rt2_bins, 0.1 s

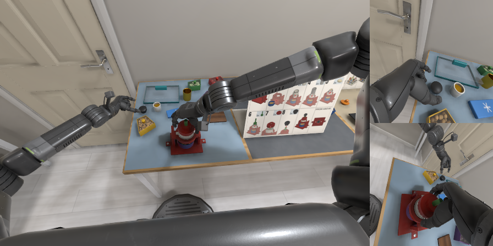R 384 -39 134, 0 0 -100, 49 87 -1, 79, tips 15 0 124, 24 93 126, 6 94 126, -10 40 66, -21 39 59. L 593 211 69, 31 -70 -64, -91 -41 0, 52, tips 15 -1 124, 15 -92 126, 6 -44 74, -10 -40 66, -22 -39 60. Base. Head -5 53. Camera 67 -5 597, 59 -5 -81, -9 -100 0

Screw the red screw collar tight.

0 128 128 128 128 128 126 66 128 130 128 128 126 128 128 126 128 128 128 128 128 128 128 128 128 128 128 128 128 118 128 128 128 128 128 128 128 128 128 128 128 128 128 128 128 128 128 128 128 128
